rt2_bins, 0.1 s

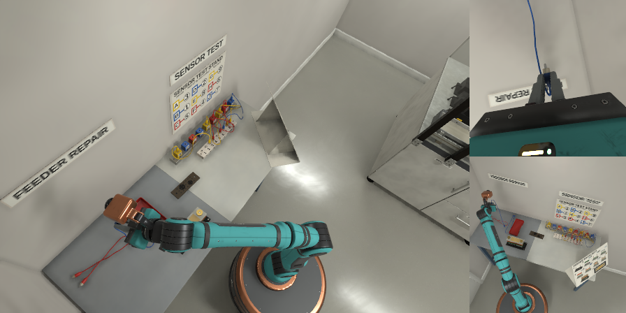R 643 488 456, 80 33 -50, -38 93 0, 12. Camera 302 538 1339, 22 -48 -85, -77 -62 15

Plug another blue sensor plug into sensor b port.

0 127 121 143 133 123 126 255
